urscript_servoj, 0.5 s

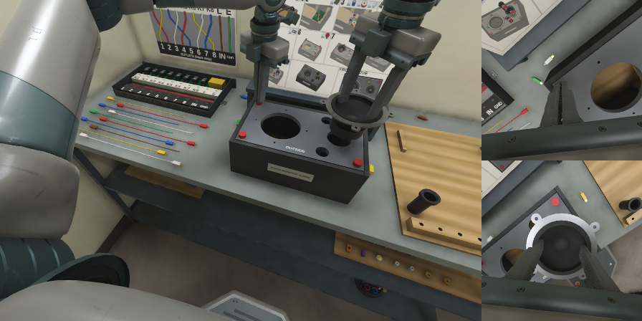R joints 121 22 -109 94 -62 83 110, 593 -80 1033, 0 0 -100, -70 -71 0, 71. L joints 110 28 -108 85 108 -83 24, 673 166 953, 1 0 -100, -49 -87 0, 3. Torso joints 602. Base. Camera 125 27 1323, 60 22 -76, 34 -94 0
servoj([2.1115, 0.3884, -1.8963, 1.6432, -1.0801, 1.4492, 1.9207]) # right
rq_move(114) # right
servoj([1.9148, 0.4964, -1.8822, 1.4884, 1.8765, -1.4509, 0.4103]) # left
rq_move(250) # left
set_torso([0.602])
set_base([0.000, 0.000, 0.0000])

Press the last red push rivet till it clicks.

servoj([2.1124, 0.3834, -1.8939, 1.6322, -1.0760, 1.4553, 1.9160]) # right
rq_move(86) # right
servoj([1.9126, 0.4964, -1.8798, 1.4835, 1.8845, -1.4592, 0.4141]) # left
rq_move(242) # left
set_torso([0.601])
set_base([0.000, 0.000, -0.0005])
